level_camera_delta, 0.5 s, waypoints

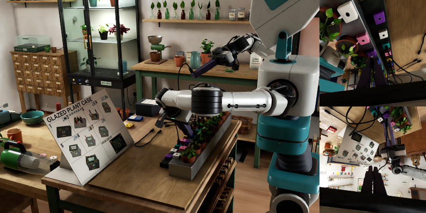R 144 359 1420, -83 43 -37, 34 -13 -93, 4. L 106 589 1327, 37 78 50, -80 0 60, 11. Base. Camera 721, -1 33 94, 100 3 0

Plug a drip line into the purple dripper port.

R500500500500500500496 L500512500500500500489 B500500500
